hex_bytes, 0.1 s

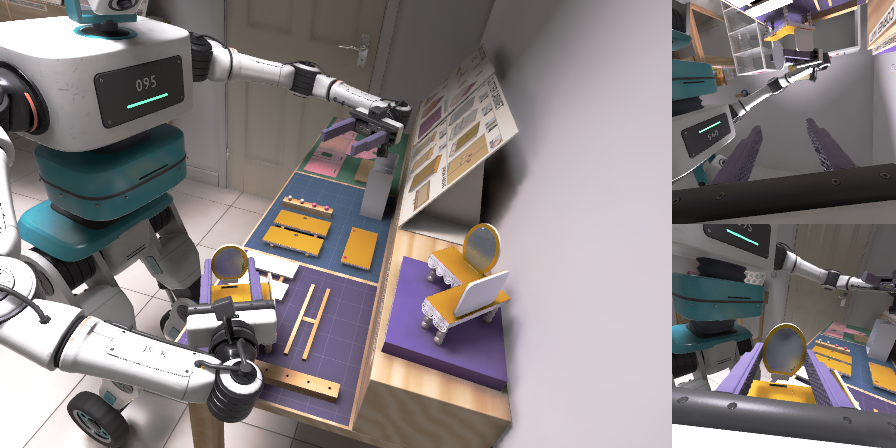R -117 514 532, -23 10 97, 97 1 23, 65. L 65 356 789, -60 0 -80, 80 0 -60, 70. Base. Camera 1441, 9 59 80, 99 -15 0

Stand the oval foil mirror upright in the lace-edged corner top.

7FF7FD7FD80080080092F800800800800800800742800800800
